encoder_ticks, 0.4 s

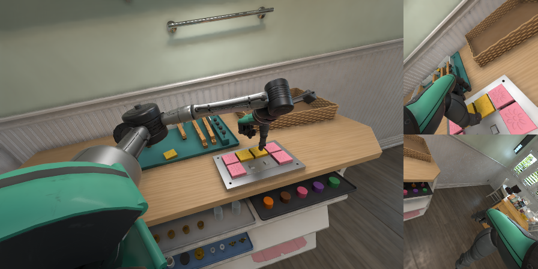R joints 92 78 -35 112 -94 102 -151, 444 -359 293, 0 0 -100, 100 0 0, 96, tips 15 -12 123, 21 106 124, 4 106 125, -13 107 122, -28 104 102. L joints 94 56 -78 109 51 -110 105, 540 291 74, 1 1 -100, -49 -87 -2, 37, tips 15 -11 124, 15 -83 126, 6 -43 74, -10 -41 65, -21 -39 59. Torso joints 192. Base. Head 48 25. Camera 146 68 399, 51 68 -54, 73 -66 -14
3092,2939,1652,3321,977,3207,331,96,15,-12,123,21,106,124,4,106,125,-13,107,122,-28,104,102,3117,2681,1158,3286,2633,801,3240,37,15,-11,124,15,-83,126,6,-43,74,-10,-41,65,-21,-39,59,192,0,0,2048,2599,2338

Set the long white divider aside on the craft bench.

3091,2940,1651,3320,977,3206,329,96,15,-12,123,21,106,124,4,106,125,-13,107,122,-28,104,102,3125,2764,1184,3316,2641,813,3182,37,15,-10,124,15,-83,126,6,-43,74,-10,-41,66,-21,-39,59,192,0,0,2048,2598,2338
